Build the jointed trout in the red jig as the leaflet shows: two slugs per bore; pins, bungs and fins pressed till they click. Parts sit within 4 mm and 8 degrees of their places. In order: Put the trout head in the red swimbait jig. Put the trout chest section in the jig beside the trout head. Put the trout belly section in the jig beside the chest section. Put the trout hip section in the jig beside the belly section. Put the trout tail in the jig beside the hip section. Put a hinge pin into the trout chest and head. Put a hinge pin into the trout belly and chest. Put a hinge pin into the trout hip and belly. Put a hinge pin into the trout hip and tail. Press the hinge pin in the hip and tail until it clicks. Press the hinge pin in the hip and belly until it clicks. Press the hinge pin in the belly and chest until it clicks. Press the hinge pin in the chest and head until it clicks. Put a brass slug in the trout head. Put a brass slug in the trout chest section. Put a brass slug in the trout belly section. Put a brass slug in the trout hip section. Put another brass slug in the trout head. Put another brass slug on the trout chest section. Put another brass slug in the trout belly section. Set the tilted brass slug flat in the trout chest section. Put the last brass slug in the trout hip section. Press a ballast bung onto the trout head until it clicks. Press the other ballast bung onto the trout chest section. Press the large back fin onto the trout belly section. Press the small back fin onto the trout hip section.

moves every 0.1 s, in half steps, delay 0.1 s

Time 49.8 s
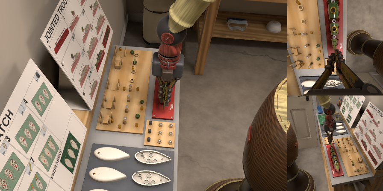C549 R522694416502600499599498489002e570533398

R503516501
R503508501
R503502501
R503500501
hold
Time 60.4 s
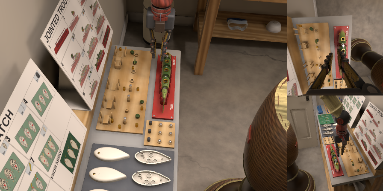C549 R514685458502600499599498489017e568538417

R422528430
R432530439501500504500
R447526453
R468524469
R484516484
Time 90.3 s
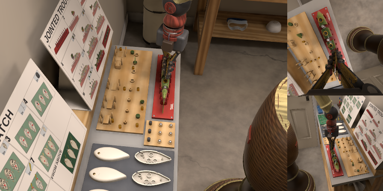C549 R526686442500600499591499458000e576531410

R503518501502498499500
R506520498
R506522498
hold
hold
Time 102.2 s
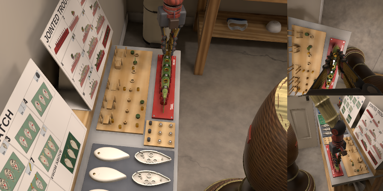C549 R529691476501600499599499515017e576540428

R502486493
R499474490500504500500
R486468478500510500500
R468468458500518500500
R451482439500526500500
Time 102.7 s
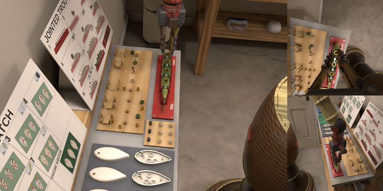C549 R527686472501600499600499510017e576537424

R438502422500532500500
R434524415500536500500
R434536415500536500500
R438540422498534501500
R446540432499530503500
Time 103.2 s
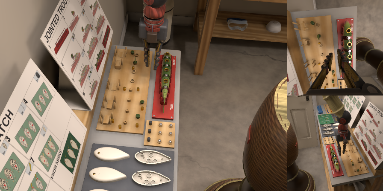C549 R509691452502600500598498478017e564542415

R460536448499522503500
R477528466499514503500
R490518484499508503500
R498510494
hold
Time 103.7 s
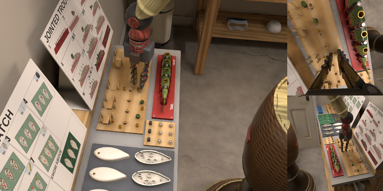C549 R501699441501600500593499463017e558547412

R503500501
R503498501
hold
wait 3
R503498501
hold
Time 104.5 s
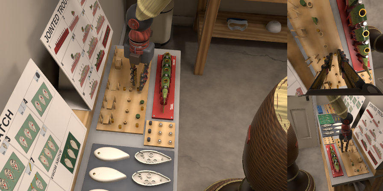C549 R501700442501600499593499463017e558547412

hold
hold
R502502499
R503508501
R503514501
R503516501502500499500
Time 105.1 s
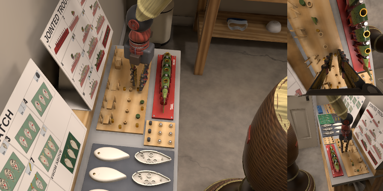C549 R501701442501600499593499463017e557549413

R504510499
R501502497500500500500
R502498499
hold
hold
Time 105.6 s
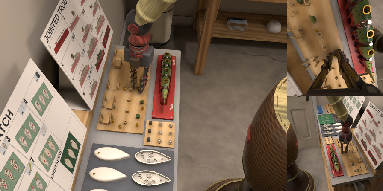C549 R501704442501600500593499463017e556550413

hold
R502496499500500500483
hold
hold
hold
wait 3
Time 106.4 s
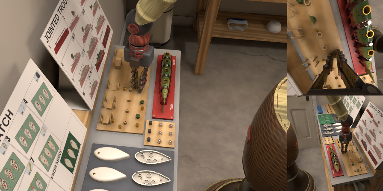C549 R501704442501600500593498463010e556550413

hold
R504490501
R508476506
R520458514
R537442527
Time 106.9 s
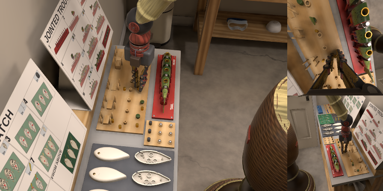C549 R502702442501600500593499463009e558548413

R556434544
R571432556
R577440562
R578450564
R568468554501500497500
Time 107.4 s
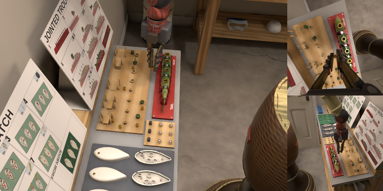C549 R519685456500600499593500463009e575534417

R553490541
R532510525
R513522508
R504524499
R501518497
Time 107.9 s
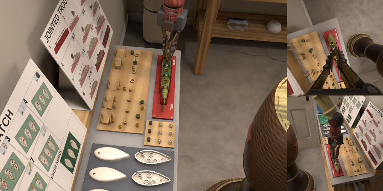C549 R528685464501600499593499463009e578534420

R501510497
R503506497
hold
hold
hold
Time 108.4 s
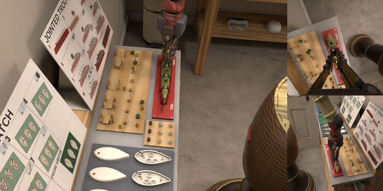C549 R528689464501600500593499463009e577536421

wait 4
R501496496
hold
hold
hold
R501498497500500500510
R501498497500500500508e489498506
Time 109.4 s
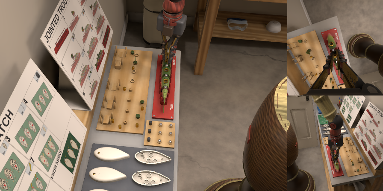C549 R528689464501600500593499463009e577536421

hold
hold
hold
hold
R501490496
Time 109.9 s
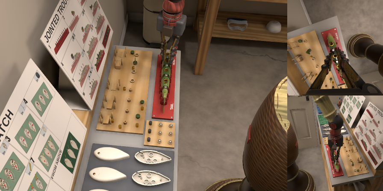C549 R528689464501600500593499463017e576536422

R499478490
R489470474
R479468452
R465478432
R457496414
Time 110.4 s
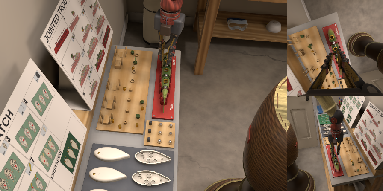C549 R525683457501600500593499463017e577533417

R453512402
R450520401
R453528402
R454536406
R459540415497500503500
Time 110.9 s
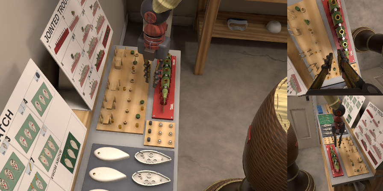C549 R510690429502600501593498464017e566536403

R465540425
R474536445
R484528467
R495520485
R501510496
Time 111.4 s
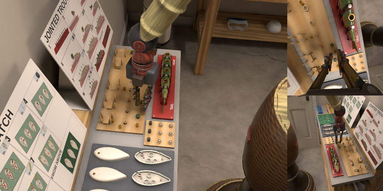C549 R503699416501600500593499463017e558542398

hold
R503498501
hold
hold
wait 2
R504498505
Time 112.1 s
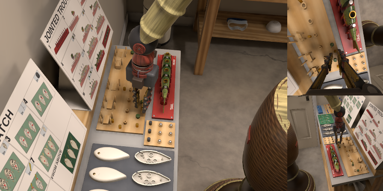C549 R503700416501600500593499463017e558542398

hold
hold
hold
R503502501
R503508501
R503514503
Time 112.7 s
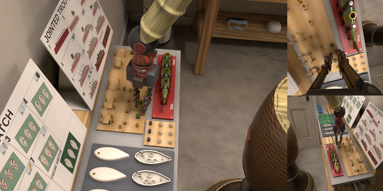C549 R503700416501600500593499463017e558543398

R503514503
R503510501
R503502501500502500500
R503498501
R503498501500500500500
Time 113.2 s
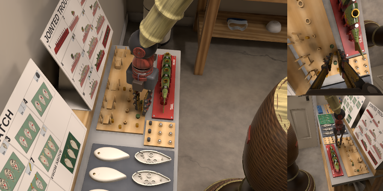C549 R503704416501600500593499463017e556545399

hold
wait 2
R502496499
hold
R501496497
hold
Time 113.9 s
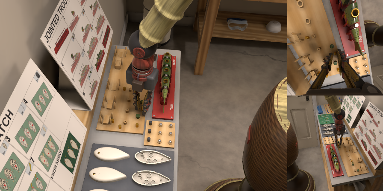C549 R503704416501600500593499463017e556545399

hold
hold
hold
R503496501500500500483
hold
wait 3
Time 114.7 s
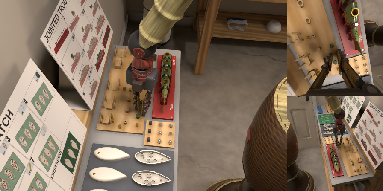C549 R503704416501600500593499463011e556545399

hold
hold
hold
R503490503
R506478504
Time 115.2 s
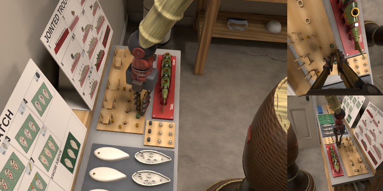C549 R503704416501600500593499463009e556545399

R514462514
R523446530
R535438551
R546440569
R553448579
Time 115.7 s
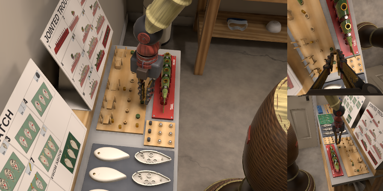C549 R509692424501600500593499463009e566535402

R555452584
R556458580
R551468573
R540486560
R530506542
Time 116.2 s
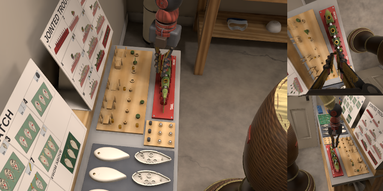C549 R523681445500600499593499463009e578529410

R517518524
R507524508
R502520499
R501514497
R503508497
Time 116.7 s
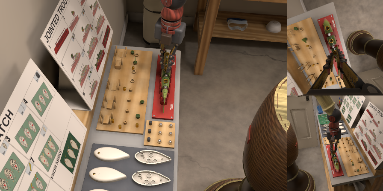C549 R526687449501600499593498463009e576533414

R504506499
hold
hold
hold
R501498497
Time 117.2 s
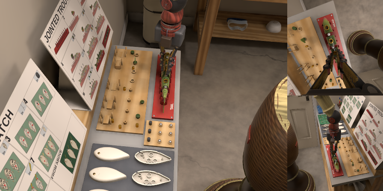C549 R526688449501600499593499463009e575533414

hold
hold
R502496499
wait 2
R503496497
hold
R501496497
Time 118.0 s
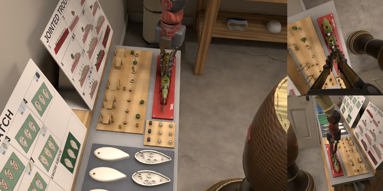C549 R526688449501600499593499463009e575533414

hold
hold
R502498499500500500510
R502496499500500500508
hold
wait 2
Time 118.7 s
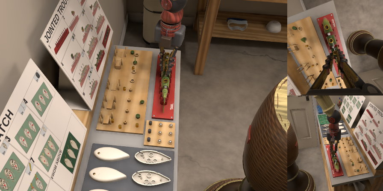C549 R526688449501600499593499463018e575533414

hold
R501496497
R499486492
R495476485
R484474466
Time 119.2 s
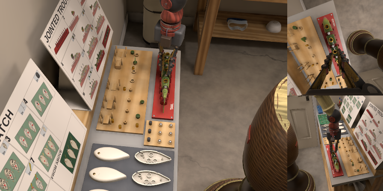C549 R525686448501600499593499463017e576532412

R474480444
R460496423
R453512409
R451524403
R451526405
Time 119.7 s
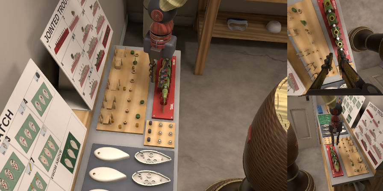C549 R514687427502600500593498463017e569533402

R454528406
R456530407
R460532419
R468532433
R478528457
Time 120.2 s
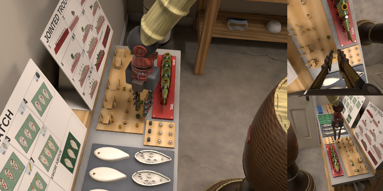C549 R502696404502600501593498463017e558540390

R489520476
R499512492
R502504499
hold
R500498500
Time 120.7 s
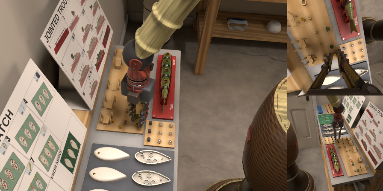C549 R500700401502600500593498463017e556542389

hold
hold
hold
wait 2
R503496503
hold
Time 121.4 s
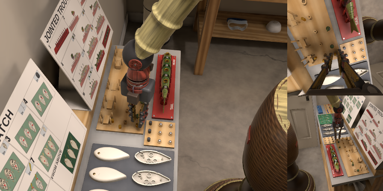C549 R500700401502600500593498463017e556542389

R503498503
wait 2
R503496501
R503498501
R503504501
R503512501
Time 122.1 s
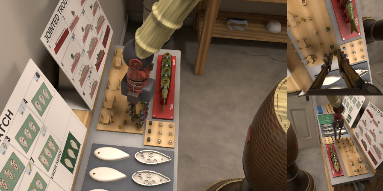C549 R500700401502600500593499463017e555543390

R503516501
R503512501
R503506501501498502500
hold
R504498501500500500500
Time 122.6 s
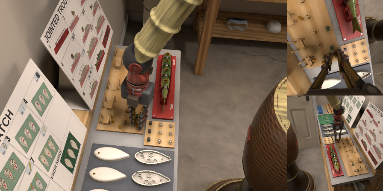C549 R500704401501600500593499464017e554545390

hold
hold
hold
R503496501500500500483
hold
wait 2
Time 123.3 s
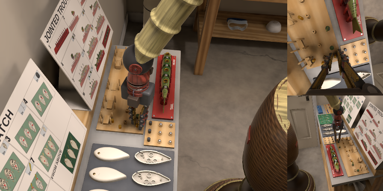C549 R500704401501600500593499463017e554545390

hold
hold
hold
hold
R504490505
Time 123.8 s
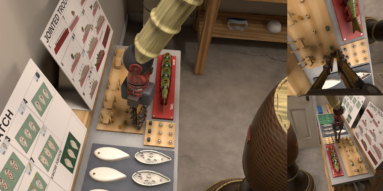C549 R500704401502600500593499463009e554545390

R507478508
R516460522
R529446541
R541442562
R551448577
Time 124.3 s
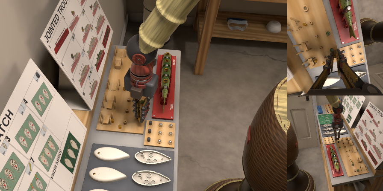C549 R504695407501600500593499464009e562537394

R557454588
R560458591
R559462587500500500500
R557470584
R548484570
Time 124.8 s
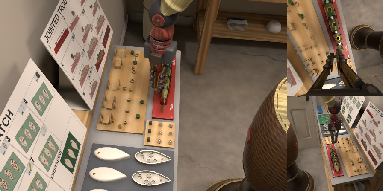C549 R519684430500600499593500464009e576529404

R535504551
R521518529
R508526510
R503524501
R502516499
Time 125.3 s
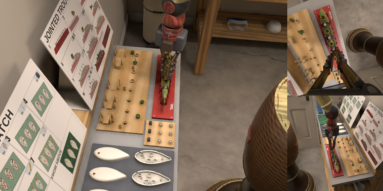C549 R526686440501600499593499463009e576531409

R504508499500500500500
R504506499
hold
hold
hold
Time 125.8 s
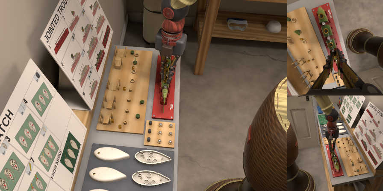C549 R526690440501600499593499463009e575533410

hold
hold
R501498497
hold
R501498497
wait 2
R502496499500500500510
R502496499500500500507
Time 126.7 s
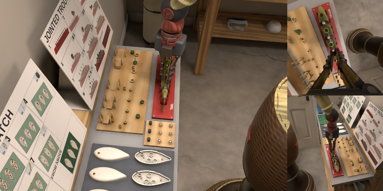C549 R526690440501600499593499463009e574533410

hold
hold
hold
hold
R502494499
R499484503
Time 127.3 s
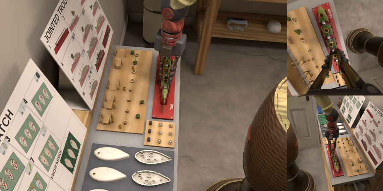C549 R526690440501600499593499463016e574533410

R491474510
R475470526
R460476542
R443496561
R430516572
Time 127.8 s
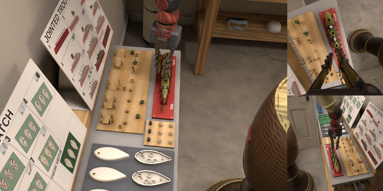C549 R520685445501600499593499463016e574532411

R427530575500502500500
R431536573
R442538563503500501500
R452536551
R469530532
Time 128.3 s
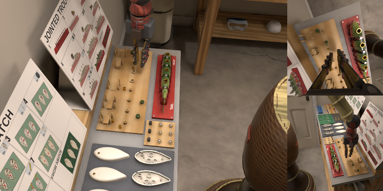C549 R500694466502600498593497463016e559552425

R484524516
R495514504
R499504498
hold
hold
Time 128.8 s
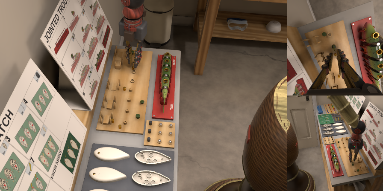C549 R496700470501600499593498463016e557556427

hold
R501504497
R503510497
R503514497
R503512497501502502500
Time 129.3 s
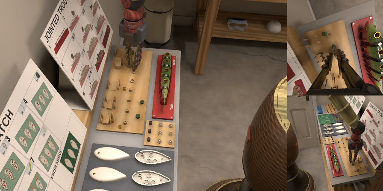C549 R496702470501600499593498463016e556557427

R503508497
R502502499
hold
hold
hold
